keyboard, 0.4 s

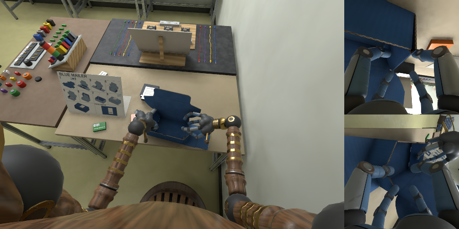R 97 923 450, -82 54 20, -22 -63 75, 64, tips 0 -38 176, 45 0 179, 0 45 179, -30 6 172. L -156 938 512, 6 78 62, -63 52 -58, 75, tips 0 47 179, 49 -1 179, 0 -47 179, -47 0 179. Base. Camera 1020, 0 87 50, 100 0 0

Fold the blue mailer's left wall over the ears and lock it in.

R> z8 L> a8 w3 x1 index -2 1 0
